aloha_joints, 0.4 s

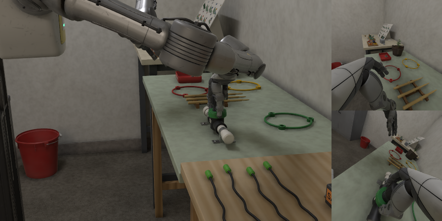R joints 56 44 -70 82 -81 47 132, 585 -61 74, -1 0 -100, 13 99 0, 47, tips 13 17 134, 28 79 135, 10 82 136, -11 47 60. L joints 95 49 -118 134 -136 97 25, 498 260 178, 60 -11 -79, -19 -98 0, 74, tips 11 -6 134, 26 -96 135, 7 -96 135, -11 -43 71. Torso joints 765. Camera 150 -1342 500, 20 93 -30, 98 -21 -2
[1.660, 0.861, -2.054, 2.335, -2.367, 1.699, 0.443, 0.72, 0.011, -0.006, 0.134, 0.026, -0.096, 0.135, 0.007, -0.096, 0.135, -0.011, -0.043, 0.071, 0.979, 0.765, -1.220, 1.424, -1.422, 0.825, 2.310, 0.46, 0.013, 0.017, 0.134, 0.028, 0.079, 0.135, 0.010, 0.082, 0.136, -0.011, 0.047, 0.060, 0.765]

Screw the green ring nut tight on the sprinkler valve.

[1.660, 0.861, -2.054, 2.336, -2.367, 1.700, 0.444, 0.72, 0.011, -0.006, 0.134, 0.026, -0.096, 0.136, 0.007, -0.096, 0.135, -0.011, -0.043, 0.071, 0.981, 0.771, -1.223, 1.432, -1.441, 0.808, 2.336, 0.48, 0.013, 0.016, 0.134, 0.028, 0.080, 0.135, 0.011, 0.084, 0.136, -0.011, 0.046, 0.061, 0.765]
